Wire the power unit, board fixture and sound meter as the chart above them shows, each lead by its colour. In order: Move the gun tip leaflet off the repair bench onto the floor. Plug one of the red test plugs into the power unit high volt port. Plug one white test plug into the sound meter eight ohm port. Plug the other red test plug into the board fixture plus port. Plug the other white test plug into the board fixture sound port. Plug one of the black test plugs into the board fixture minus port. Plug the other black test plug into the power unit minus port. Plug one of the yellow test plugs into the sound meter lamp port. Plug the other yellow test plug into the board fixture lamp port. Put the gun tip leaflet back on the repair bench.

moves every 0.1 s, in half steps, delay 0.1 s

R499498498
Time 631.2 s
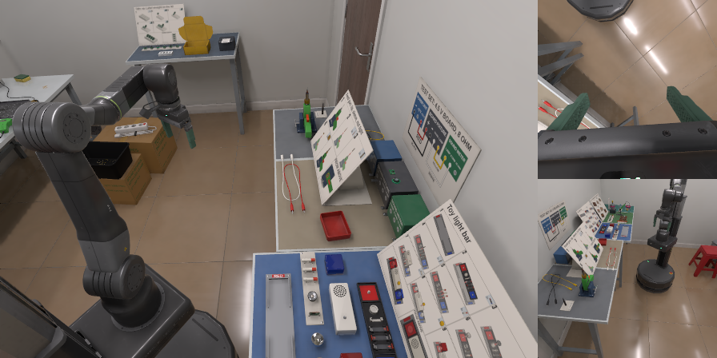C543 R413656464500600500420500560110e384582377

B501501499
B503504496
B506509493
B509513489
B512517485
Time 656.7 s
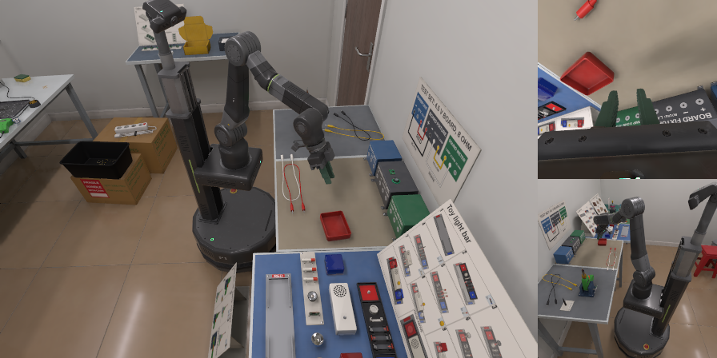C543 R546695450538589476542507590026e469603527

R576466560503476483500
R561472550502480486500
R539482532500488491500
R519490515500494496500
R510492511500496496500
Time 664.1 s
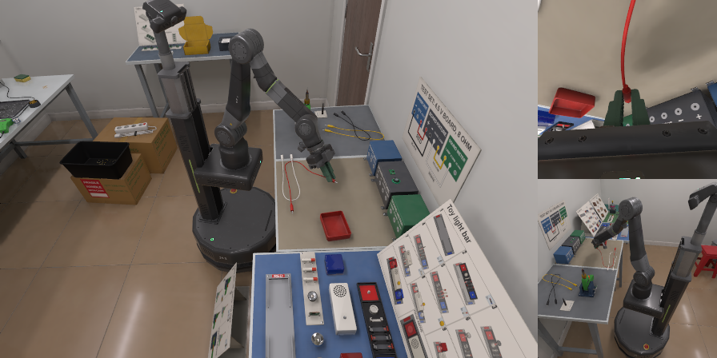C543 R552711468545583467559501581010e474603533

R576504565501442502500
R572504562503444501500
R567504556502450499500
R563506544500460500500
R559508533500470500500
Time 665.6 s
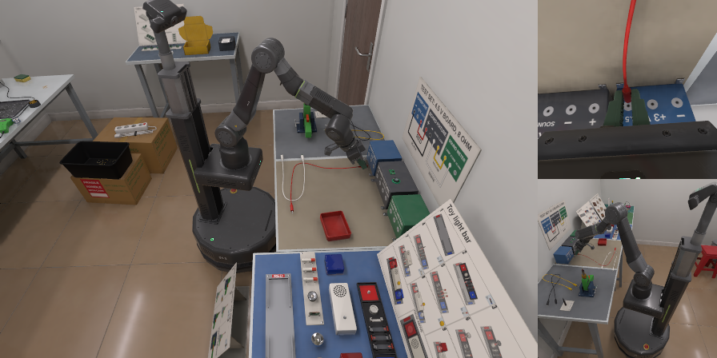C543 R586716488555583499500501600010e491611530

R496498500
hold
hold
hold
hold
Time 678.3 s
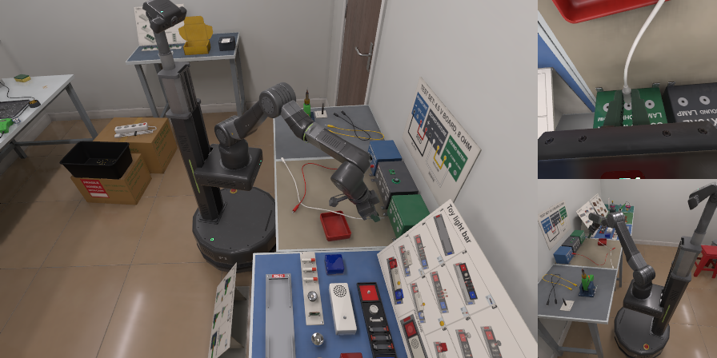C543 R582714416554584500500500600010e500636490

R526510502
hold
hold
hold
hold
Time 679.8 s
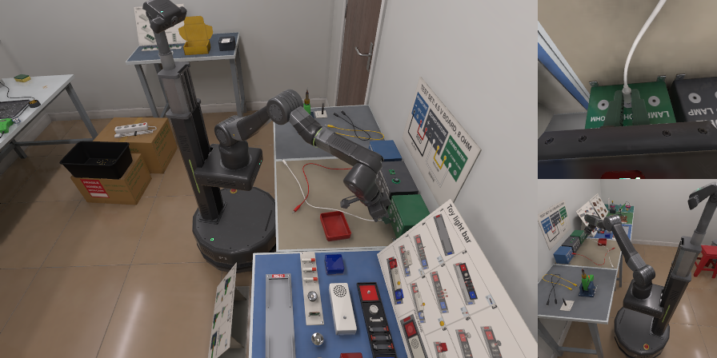C543 R589716416553585500500500600010e504641489

R513498503
R513498503
R514498502
R516498501
R519498502
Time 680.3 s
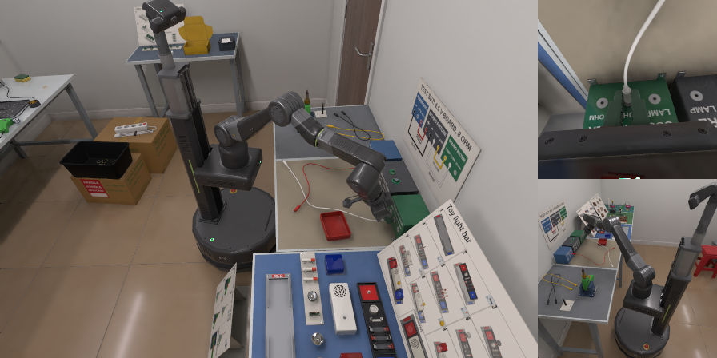C543 R591716416552585500500500600010e506643489

R516498501
hold
hold
R503496501
R496496502
R496496502
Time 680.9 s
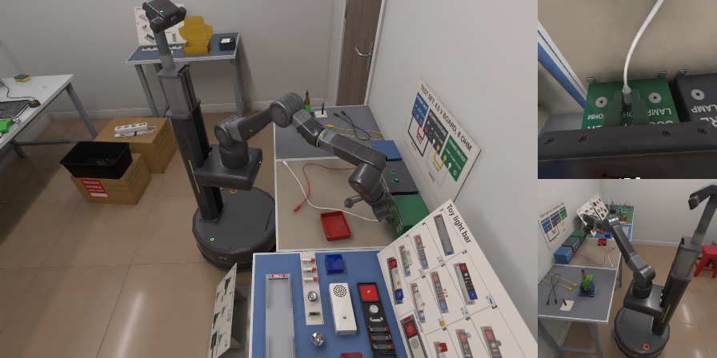C543 R592716416552585500500500600010e506644488

R496496502
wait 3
R499496503500500500516
R501496502
hold
hold
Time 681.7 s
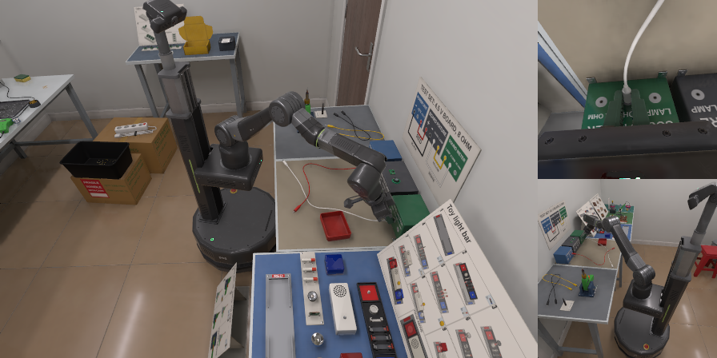C543 R592716416553585500500500600010e506643489

hold
hold
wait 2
R486480503
R473464505500504500500
R457454508499516498500
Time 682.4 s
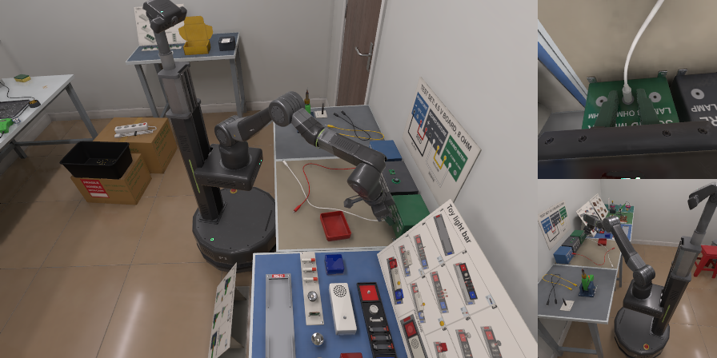C543 R591715416553585500500500600026e505642489

R446460514500530500500
R440472519500544500500
R439490522500554500500
R438500523500558500500
R438502523500560500500
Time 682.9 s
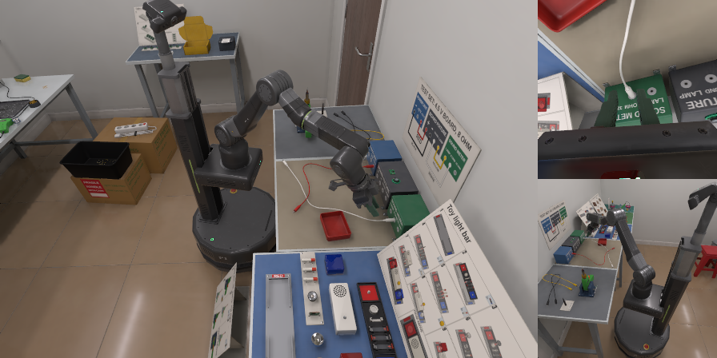C543 R577707419551584483532500595026e495625500

R437502526500560500500
R437502526498558501500
R436502524498558501500
R434502525499560498500
R434502525499562498500
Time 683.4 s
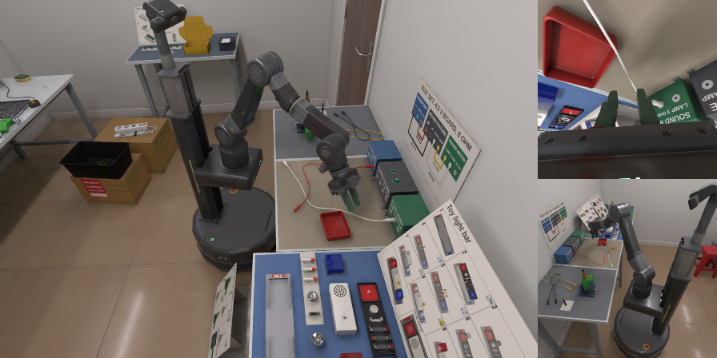C543 R558708425532584457580500560026e487613514

R435502527500560500500
R433504527498560501500
R431502528498560501500
R432502530500560500500
R431502528499560498500
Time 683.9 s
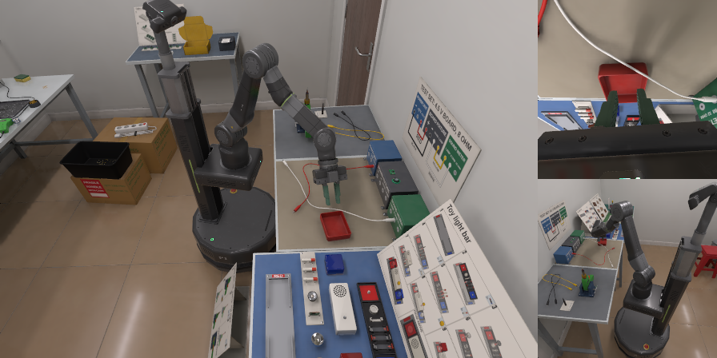C543 R540709432504584445600500508026e484610519

R431502531498560501500
R433502532500560500500
R438502532500558500500
R443502529500552500500
R452502525500542500500
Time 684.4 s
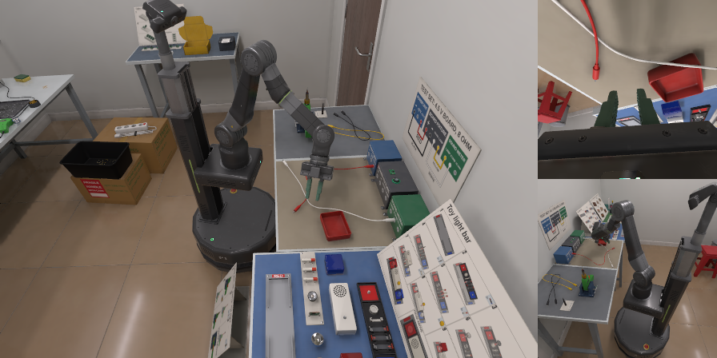C543 R523710440476583450589500455026e483609521

R461502520500534500500
R470500515501526502500
R480500510501516502500
R490500507500508500500
hold
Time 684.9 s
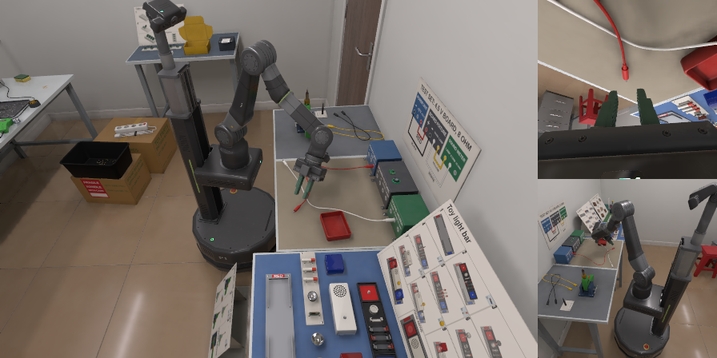C543 R515710444464583458576500435026e483609521

hold
R500498500
R500500500
R495512496
R491528491
R487538488
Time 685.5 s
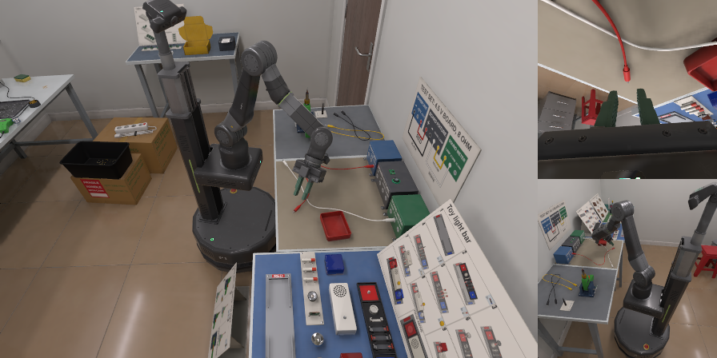C543 R514713443464583458575500434026e484610520

R489542488
R490538489
R492532493
R495522498
R498514501
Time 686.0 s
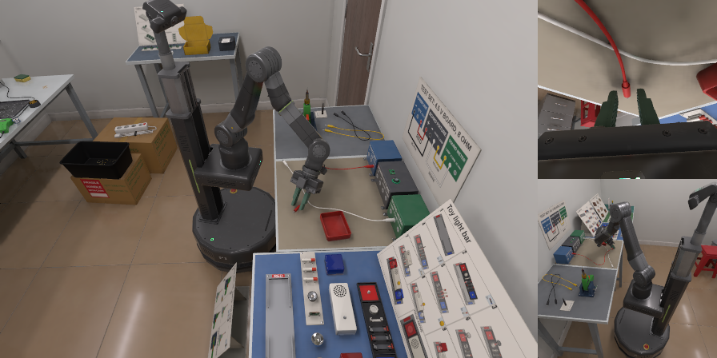C543 R512723440464583458575500434026e487613516

R498506501
hold
hold
R499498503500500500474
hold
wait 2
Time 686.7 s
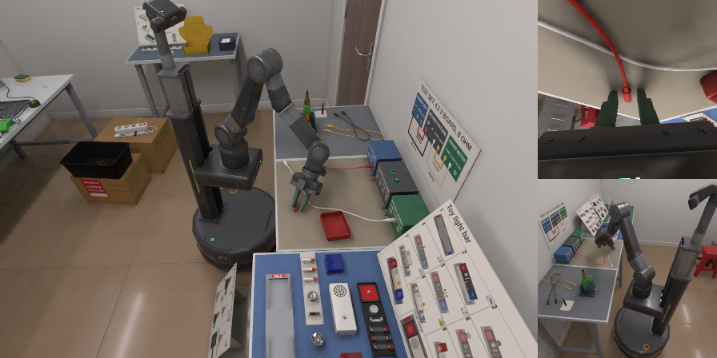C543 R512724440463583458575500434026e488614515

hold
hold
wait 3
R501478502500498500500
R504458503500494500500
R513446507500482500500
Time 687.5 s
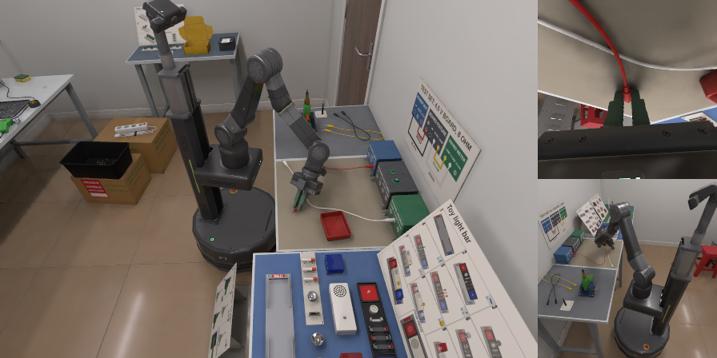C543 R512723440464583458576500435010e487613515

R523446511500468500500
R537458515498456501500
R548476518500448500500
R555488524500442500500
R556492525500442500500
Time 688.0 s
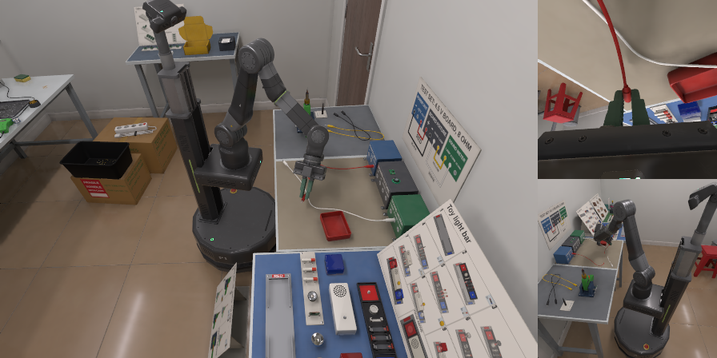C543 R520711443479583448593500462010e481607523

R558494526499442498500
R558496526501442497500
R558498529502442499500
R559500528500442500500
R558502529500442500500
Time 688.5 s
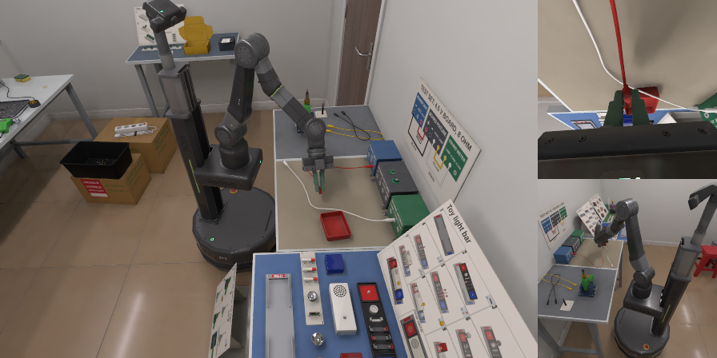C543 R536710450509583445599500516010e477605529

R558500531500442500500
R558500531502442499500
R557500532502442499500
R558502533500440500500
R556502534500440500500
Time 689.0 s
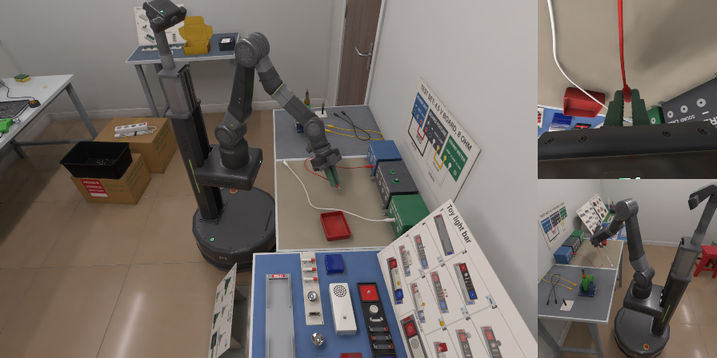C543 R552711458536583458576500565010e477605530

R553502533500442500500
R554502535500442500500
R556502534500442500500
R555502533500444500500
R556506530500452500500
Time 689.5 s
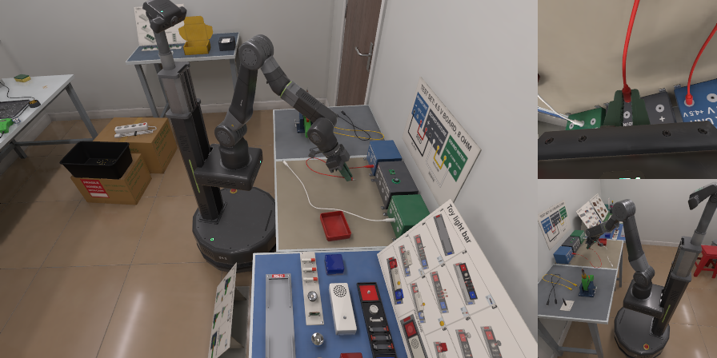C543 R568712467553583482532501595010e482607527

R557508524500462500500
R554510517500474500500
R547512509500484500500
R536510504
R523506502
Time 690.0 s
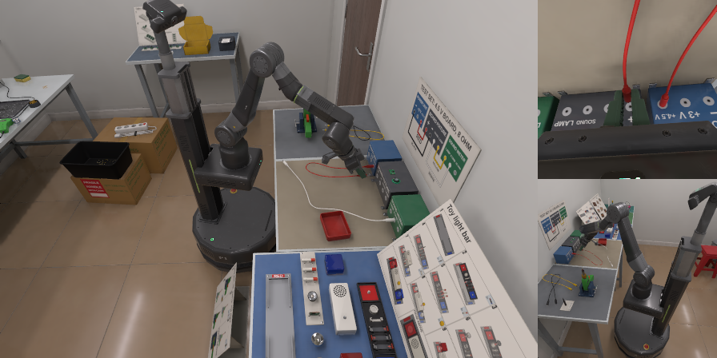C543 R584715473555583499500501600010e492613522

R510502502
hold
hold
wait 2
R501498502
R505496502
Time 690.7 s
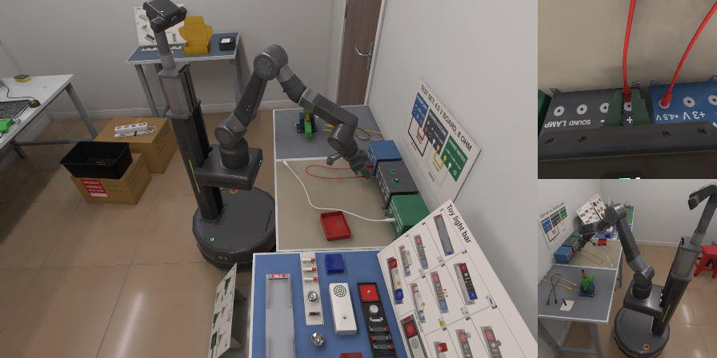C543 R586716473555583499500501600010e494614522

R509496500502500499500
R510498502
R508500503
R510498502
R509498500
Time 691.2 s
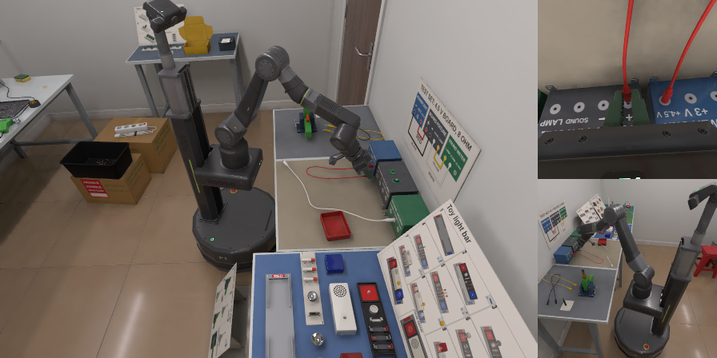C543 R589716473556583500500500600010e495615522

R509498500
R510498502
R512498501
R514498502
R513498500
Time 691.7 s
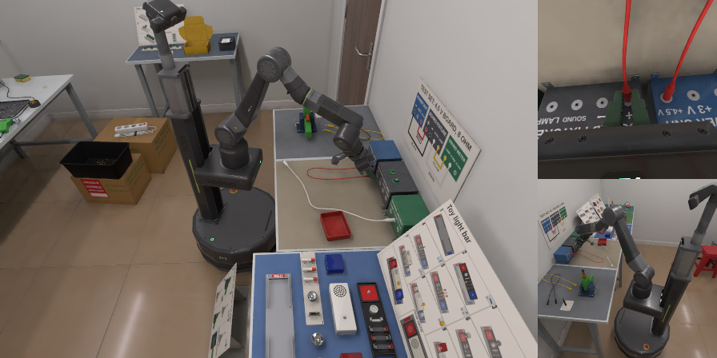C543 R591716473555583500500500600010e497616521

R516498501
R518498500
R518498500
R512498501
hold
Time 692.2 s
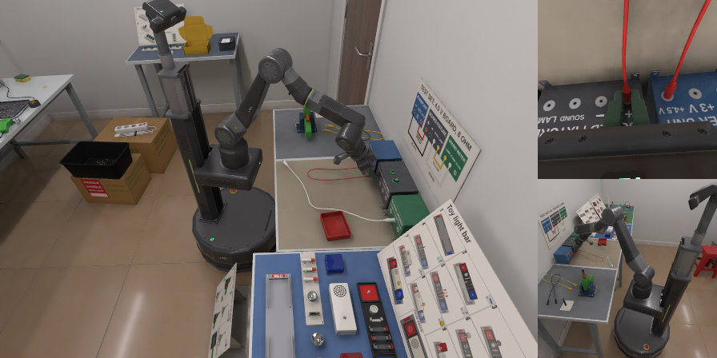C543 R592716473554584500500499600010e498617521

hold
R504498500
R496498502
hold
R496498502
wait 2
R499498503500500500516
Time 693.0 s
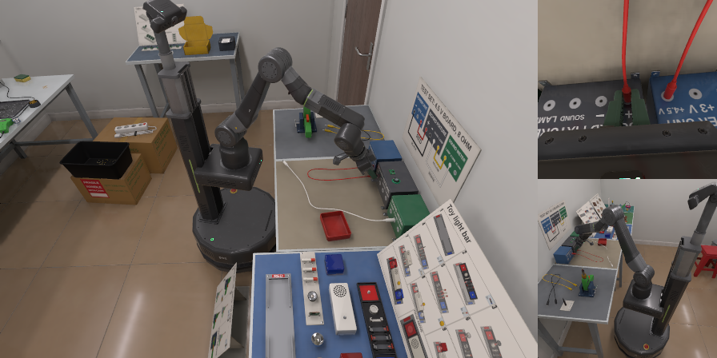C543 R592716473556583500500500600010e497616521

R501498502
hold
hold
hold
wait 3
R487480502500498500500
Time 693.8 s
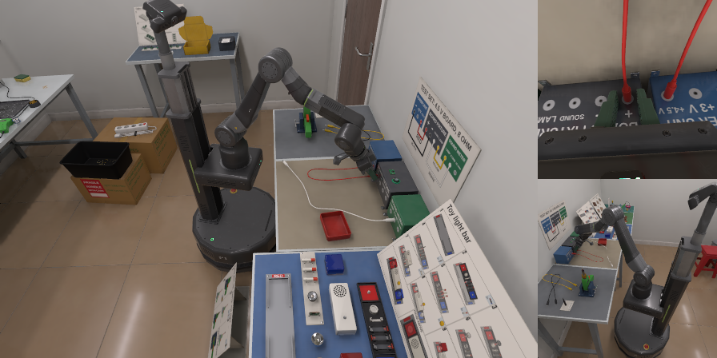C543 R593716473556583500500500600026e498617521

R472464503500496500500
R454456510500486500500
R440460519499474503500
R430474529500460504500
R423490535500450504500
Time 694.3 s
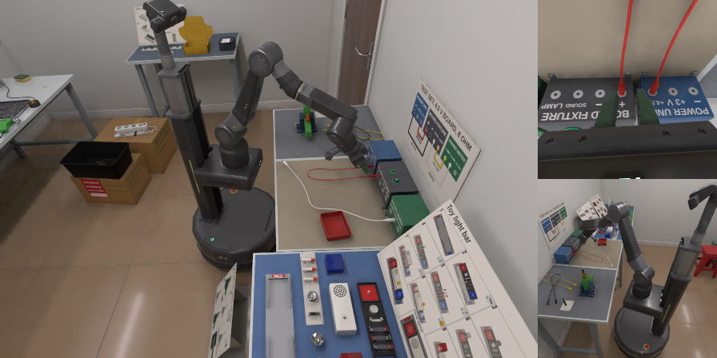C543 R580707476553584510482500598026e487610523

R420502537498444505500
R418504537498442505500
R417504540498442505500
R416504538497442504500
R414504538497442504500
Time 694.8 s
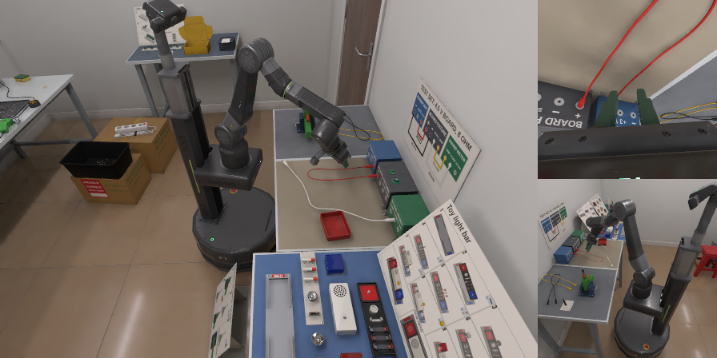C543 R560708485541586531439500579026e481607523

R415504537497442504500
R415504537496442505500
R414504535496442505500
R414504535496442505500
R414506533496440502500
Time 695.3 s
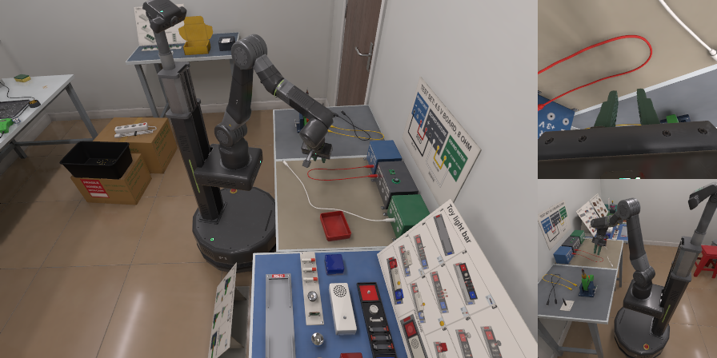C543 R538709494518588544407501537026e475605525

R414504533496440502500
R414504530495442503500
R421504529495446503500
R430504525496452500500
R441502521497460499500
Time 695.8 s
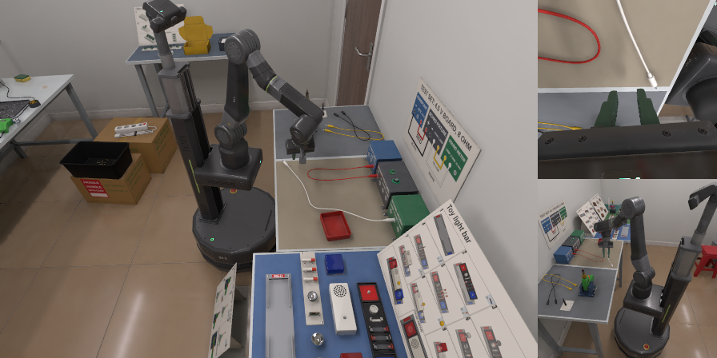C543 R514710502493590542402501482026e467601532

R453502517498468501500
R466502513498476501500
R478500509498484501500
R488498504
hold
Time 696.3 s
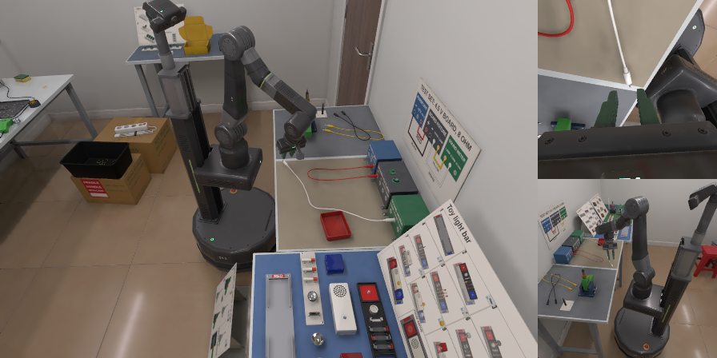C543 R506710505485591539407500463026e464600535

hold
hold
R497516508500496500500
R496530513500490500500
R496540513500488500500
R496542513499490498500
